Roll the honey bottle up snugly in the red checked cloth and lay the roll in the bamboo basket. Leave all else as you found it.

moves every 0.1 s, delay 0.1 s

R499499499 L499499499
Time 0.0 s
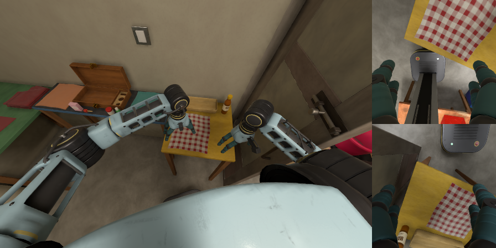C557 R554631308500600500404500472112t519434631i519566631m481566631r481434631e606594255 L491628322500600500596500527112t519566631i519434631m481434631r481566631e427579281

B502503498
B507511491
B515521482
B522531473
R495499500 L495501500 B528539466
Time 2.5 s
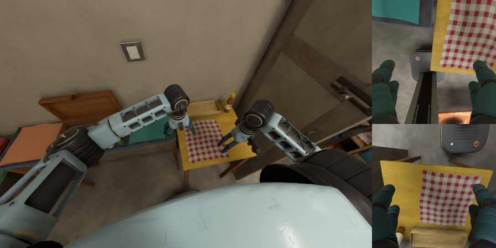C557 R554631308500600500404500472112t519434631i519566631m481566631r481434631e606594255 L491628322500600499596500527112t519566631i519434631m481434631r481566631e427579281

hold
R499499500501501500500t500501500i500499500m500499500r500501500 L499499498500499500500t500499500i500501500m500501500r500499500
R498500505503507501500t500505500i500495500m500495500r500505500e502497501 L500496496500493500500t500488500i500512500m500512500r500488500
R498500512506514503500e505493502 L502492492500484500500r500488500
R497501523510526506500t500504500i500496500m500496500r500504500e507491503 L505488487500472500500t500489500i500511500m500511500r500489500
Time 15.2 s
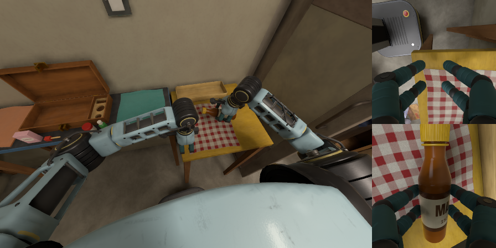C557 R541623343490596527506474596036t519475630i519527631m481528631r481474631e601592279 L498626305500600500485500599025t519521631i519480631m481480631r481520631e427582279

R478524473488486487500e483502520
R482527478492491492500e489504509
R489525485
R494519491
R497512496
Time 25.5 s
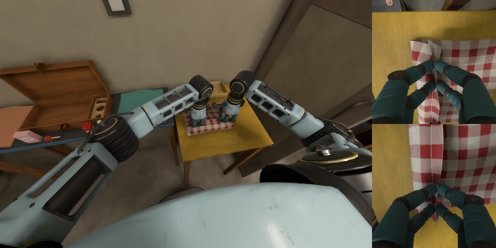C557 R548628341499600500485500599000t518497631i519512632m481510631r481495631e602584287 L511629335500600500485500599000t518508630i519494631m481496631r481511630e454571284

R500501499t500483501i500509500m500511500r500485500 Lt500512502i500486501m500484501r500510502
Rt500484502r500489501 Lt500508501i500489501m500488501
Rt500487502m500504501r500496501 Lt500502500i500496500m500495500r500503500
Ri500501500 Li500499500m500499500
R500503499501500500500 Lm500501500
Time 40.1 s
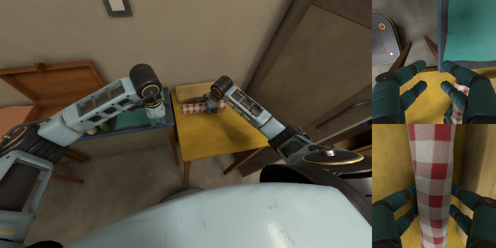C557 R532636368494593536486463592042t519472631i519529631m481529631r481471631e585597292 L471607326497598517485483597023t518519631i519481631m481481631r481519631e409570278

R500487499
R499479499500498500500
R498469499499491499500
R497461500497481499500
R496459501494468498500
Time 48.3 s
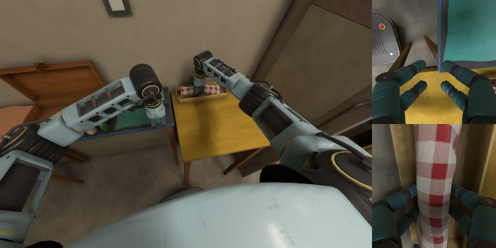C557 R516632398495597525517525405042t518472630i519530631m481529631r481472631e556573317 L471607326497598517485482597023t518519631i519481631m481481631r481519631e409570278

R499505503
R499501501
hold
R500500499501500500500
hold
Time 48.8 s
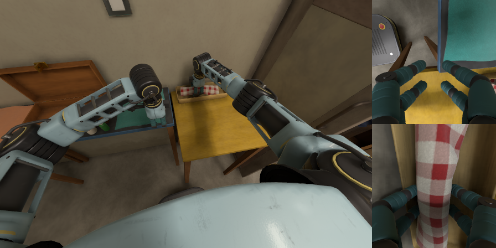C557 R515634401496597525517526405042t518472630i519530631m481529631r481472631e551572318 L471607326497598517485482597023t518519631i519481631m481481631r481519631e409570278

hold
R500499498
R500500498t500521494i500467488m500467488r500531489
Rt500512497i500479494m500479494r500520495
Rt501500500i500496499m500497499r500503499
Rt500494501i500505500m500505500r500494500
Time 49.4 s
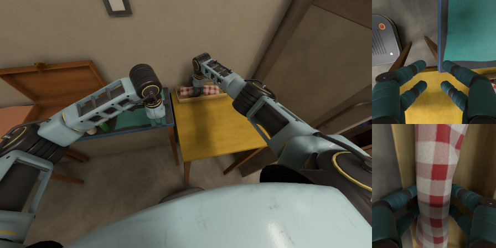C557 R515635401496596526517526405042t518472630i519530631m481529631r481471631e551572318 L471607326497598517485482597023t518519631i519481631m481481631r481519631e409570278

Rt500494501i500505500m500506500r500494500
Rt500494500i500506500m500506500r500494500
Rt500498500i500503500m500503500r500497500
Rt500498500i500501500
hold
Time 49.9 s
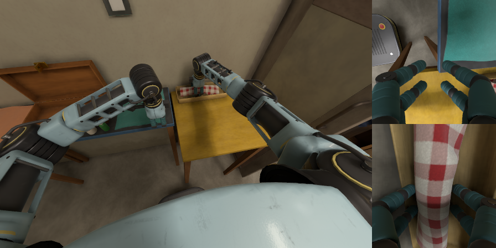C557 R515635401496596526517526405053t519466631i519535631m481535631r481466631e551572318 L471607326497598517485482597023t518519631i519481631m481481631r481519631e409570278

R500498499
R500495499
R500490498
R500483497
R500474495
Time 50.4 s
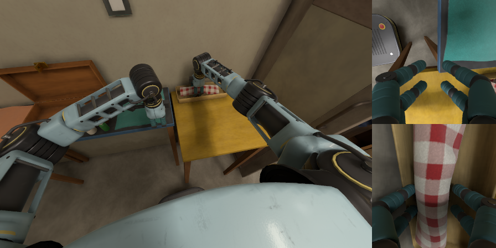C557 R515633401495596526517526405054t519465631i519535631m481535631r481465631e552572318 L471607326497598517485483597023t518519631i519481631m481481631r481519631e409570278

R502465491
R502456484t500501500r500501500
R504452476
R506452466e537493498
R507456457
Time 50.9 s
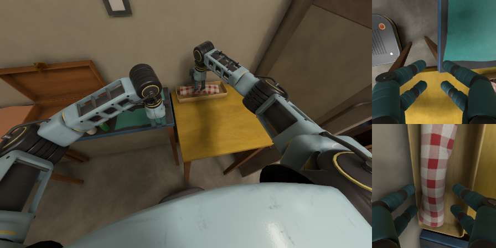C557 R516619397496596527517527405054t519465631i519535631m481535631r481465631e561570318 L471607326497598517485483597023t518519631i519481631m481481631r481519631e409570278

R508462450
R509467445
R509471443
R509475446
R507481455
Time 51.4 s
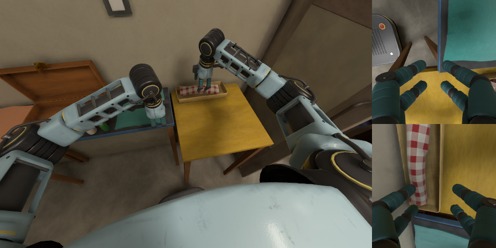C557 R519604377495596528517528406053t519466631i519535631m481535631r481466631e578569314 L471607326497598517485483597023t518519631i519481631m481481631r481519631e409570278

R505487468
R502494481
hold
hold
hold
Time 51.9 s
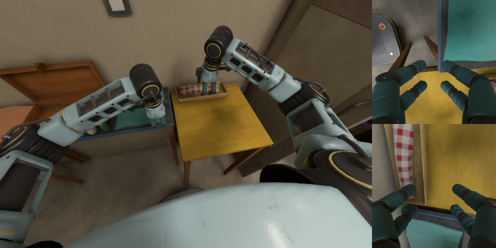C557 R521598365495596527517527405053t519466631i519535631m481535631r481466631e585569311 L471607326497598517485483597023t518519631i519481631m481481631r481519631e409570278

hold
hold
hold
hold
hold
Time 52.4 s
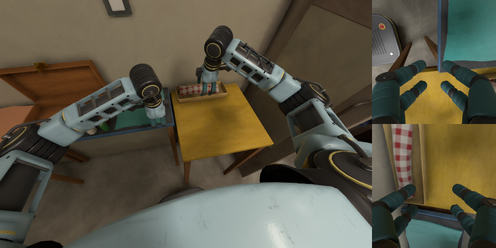C557 R521598365495596526517526405053t519466631i519535631m481535631r481466631e585569311 L471607326497598517485482597023t518519631i519481631m481481631r481519631e409570278

hold
hold
hold
hold
hold
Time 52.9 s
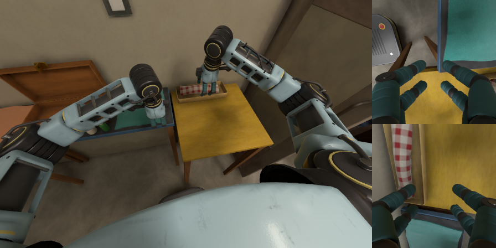C557 R521599365495596526517526405053t519466631i519535631m481535631r481466631e585569311 L471607326497598517485482597023t518519631i519481631m481481631r481519631e409570278

hold
hold
hold
hold
hold
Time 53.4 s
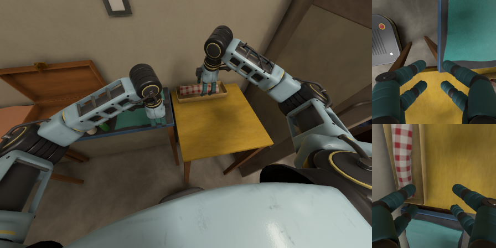C557 R521599365495596526517526405053t519466631i519535631m481535631r481466631e585569311 L471607326497598517485482597023t518519631i519481631m481481631r481519631e409570278

done
